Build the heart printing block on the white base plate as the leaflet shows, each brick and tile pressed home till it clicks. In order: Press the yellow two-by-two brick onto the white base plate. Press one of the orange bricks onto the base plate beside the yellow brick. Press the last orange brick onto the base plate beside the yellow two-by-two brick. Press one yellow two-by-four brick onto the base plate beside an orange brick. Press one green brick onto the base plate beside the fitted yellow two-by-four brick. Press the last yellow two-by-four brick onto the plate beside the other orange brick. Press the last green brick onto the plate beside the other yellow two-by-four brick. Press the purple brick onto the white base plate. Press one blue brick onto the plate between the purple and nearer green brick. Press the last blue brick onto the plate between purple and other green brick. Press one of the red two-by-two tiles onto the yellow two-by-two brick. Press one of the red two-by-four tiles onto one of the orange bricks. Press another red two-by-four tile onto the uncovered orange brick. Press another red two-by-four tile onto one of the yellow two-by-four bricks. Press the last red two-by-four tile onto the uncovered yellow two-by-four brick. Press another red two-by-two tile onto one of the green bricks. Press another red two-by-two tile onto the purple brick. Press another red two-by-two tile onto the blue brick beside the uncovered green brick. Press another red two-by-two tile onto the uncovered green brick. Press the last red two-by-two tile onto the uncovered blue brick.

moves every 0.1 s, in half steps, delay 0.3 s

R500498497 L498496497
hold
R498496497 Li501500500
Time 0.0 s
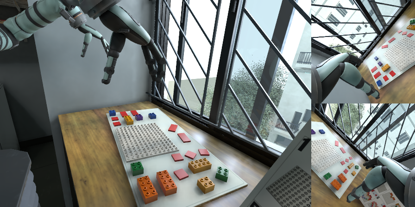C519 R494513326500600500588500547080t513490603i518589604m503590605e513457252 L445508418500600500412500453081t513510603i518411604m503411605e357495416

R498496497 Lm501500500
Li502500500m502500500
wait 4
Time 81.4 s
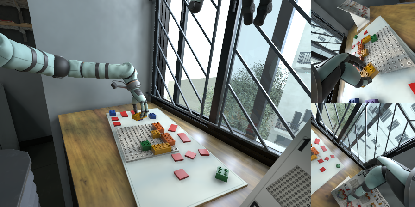C519 R524488304500600500588500547080t513490603i518589604m503590605e507457219 L491571416500600499430501571025t513479604i520441605m506441605e406523419

L511508491500534500500
L506514493500532500500
L504520495502526501500
L501522498502514501500
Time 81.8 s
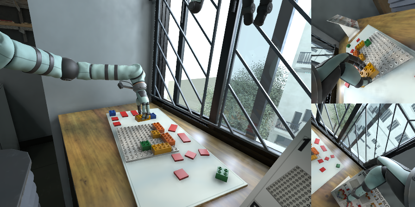C519 R524488304500600500588500547080t513490603i518589604m503590605e507457219 L494572414500600499449501586025t513479604i520441605m506441605e414524416

L498520499
L497512497
hold
hold
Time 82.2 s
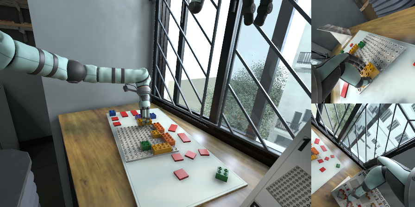C519 R524488304500600500588500547080t513490603i518589604m503590605e507457218 L495577413500600500466500594025t513479604i520441605m506441605e421526413

hold
hold
L501500498500498500500
L503500497500496500500
L504500495
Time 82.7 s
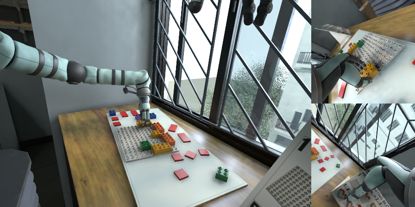C519 R524488304500600500588500547080t513490603i518589604m503590605e507457218 L495578413500600500466500594025t513480604i520442605m506442605e421526413

L504500495
L501504496502498501500
L499506498
L499510498
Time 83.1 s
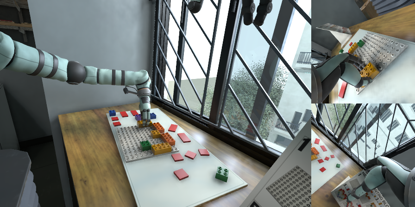C519 R524488304500600500588500547080t513490603i518589604m503590605e507457218 L496578413500600499465501594025t513479604i520442605m506442605e422527412

L498516499
L498520499
L498522499
L498520499
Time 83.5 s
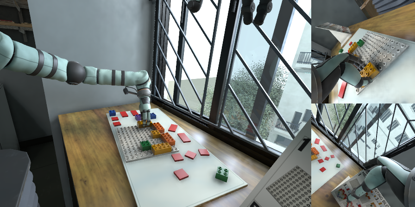C519 R524487303500600500588500547080t513490603i518589604m503590605e507457219 L496579412500600500464500593025t513480604i520442605m506442605e422527412

hold
hold
hold
hold
